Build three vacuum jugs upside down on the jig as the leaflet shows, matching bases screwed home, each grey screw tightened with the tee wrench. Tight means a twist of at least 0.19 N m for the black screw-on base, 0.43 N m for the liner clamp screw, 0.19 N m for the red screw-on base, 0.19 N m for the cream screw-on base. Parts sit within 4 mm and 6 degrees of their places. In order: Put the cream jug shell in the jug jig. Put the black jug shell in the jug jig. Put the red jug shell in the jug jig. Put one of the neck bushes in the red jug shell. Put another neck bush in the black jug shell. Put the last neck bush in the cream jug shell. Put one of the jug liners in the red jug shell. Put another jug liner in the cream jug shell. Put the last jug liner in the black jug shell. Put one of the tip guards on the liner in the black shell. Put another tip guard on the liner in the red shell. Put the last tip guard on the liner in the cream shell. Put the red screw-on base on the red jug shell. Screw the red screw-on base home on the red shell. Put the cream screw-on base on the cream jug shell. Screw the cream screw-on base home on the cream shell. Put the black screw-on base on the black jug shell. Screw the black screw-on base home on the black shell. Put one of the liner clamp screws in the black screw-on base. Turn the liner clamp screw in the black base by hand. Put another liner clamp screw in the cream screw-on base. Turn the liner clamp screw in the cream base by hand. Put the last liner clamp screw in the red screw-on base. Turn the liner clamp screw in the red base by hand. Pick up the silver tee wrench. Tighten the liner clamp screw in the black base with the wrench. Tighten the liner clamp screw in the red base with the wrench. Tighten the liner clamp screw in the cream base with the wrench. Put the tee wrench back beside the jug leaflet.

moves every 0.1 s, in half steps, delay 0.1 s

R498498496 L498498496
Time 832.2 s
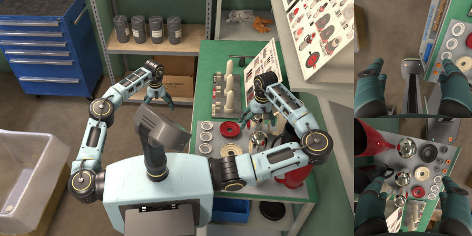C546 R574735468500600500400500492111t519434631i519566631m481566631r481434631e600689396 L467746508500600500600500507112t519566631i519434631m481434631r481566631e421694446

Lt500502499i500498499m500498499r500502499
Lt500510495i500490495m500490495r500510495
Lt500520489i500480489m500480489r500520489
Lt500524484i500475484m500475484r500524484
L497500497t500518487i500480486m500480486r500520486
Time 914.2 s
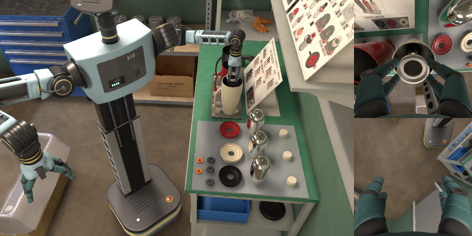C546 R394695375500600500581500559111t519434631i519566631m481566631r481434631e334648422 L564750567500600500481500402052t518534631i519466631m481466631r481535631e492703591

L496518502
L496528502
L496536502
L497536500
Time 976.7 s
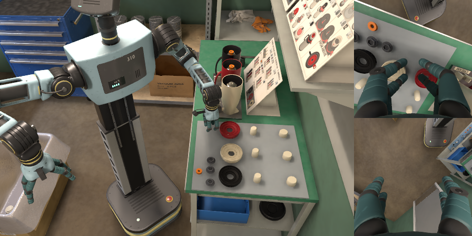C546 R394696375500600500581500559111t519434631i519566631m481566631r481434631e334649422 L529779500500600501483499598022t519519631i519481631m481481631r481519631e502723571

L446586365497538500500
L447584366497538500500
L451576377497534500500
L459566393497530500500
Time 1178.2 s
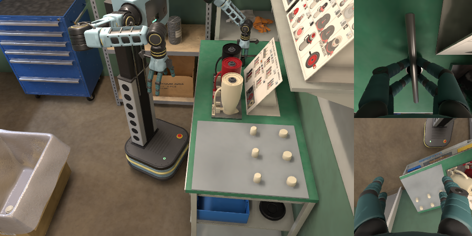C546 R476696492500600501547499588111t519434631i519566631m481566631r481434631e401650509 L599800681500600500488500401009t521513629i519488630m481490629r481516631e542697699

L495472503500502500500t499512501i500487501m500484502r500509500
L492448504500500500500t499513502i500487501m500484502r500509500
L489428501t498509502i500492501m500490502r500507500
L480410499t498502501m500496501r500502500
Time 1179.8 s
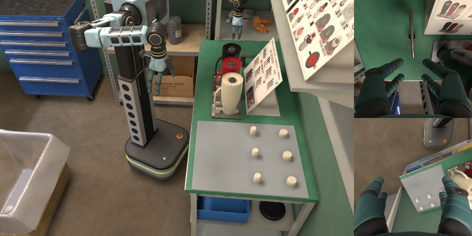C546 R476696492500600501547500588111t519434631i519566631m481566631r481434631e401650509 L584758680500600500489500401036t518526631i519474631m481474631r481526631e529675725

hold
L497498500
L498498499
L498498496
hold
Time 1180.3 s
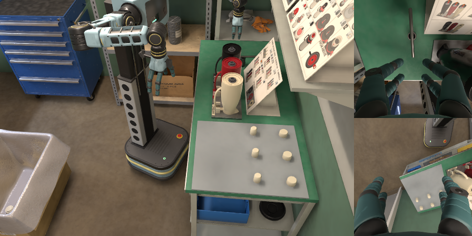C546 R476696493500600501547500588111t519434631i519566631m481566631r481434631e401650509 L584758680500600500489500401036t518526631i519474631m481474631r481526631e529675725

hold
hold
hold
hold
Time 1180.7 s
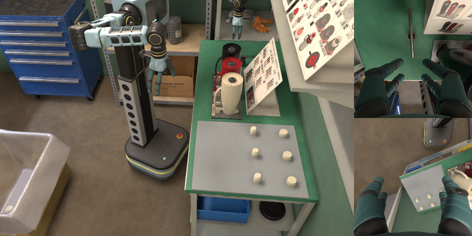C546 R476696493500600501547500588111t519434631i519566631m481566631r481434631e401650509 L584758680500600500489500401036t518526631i519474631m481474631r481526631e529675725

hold
hold
hold
hold
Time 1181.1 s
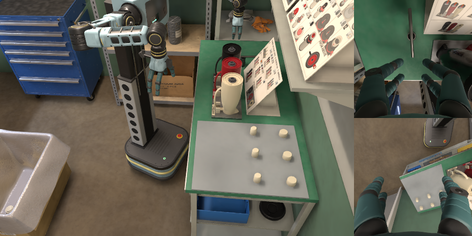C546 R476696493500600501547500588111t519434631i519566631m481566631r481434631e401650509 L584758680500600500489500401036t518526631i519474631m481474631r481526631e529675725

done
